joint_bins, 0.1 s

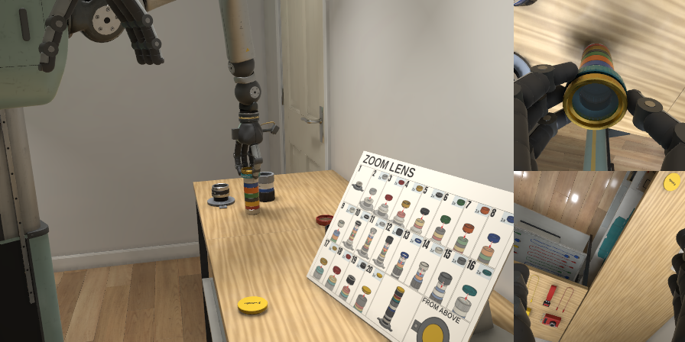R joints 135 -2 -116 81 -71 48 81, 515 45 1348, 0 0 -100, 0 100 0, 126, tips 0 -75 145, 23 74 147, 0 74 147, -23 74 147. L joints -23 115 -87 101 20 13 -101, 34 680 983, 0 -1 -100, 96 -29 0, 49, tips 0 31 144, 23 -27 146, 0 -36 146, -23 -29 146. Torso joints 920. Base. Camera 1231 -270 1363, -75 61 -24, 64 77 -5

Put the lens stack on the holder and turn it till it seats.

128 128 128 128 128 128 128 255 128 128 128 128 128 128 128 128 128 128 128 128 128 130 127 129 129 128 128 71 128 128 128 128 128 128 128 128 128 128 128 128 128 128 128 128
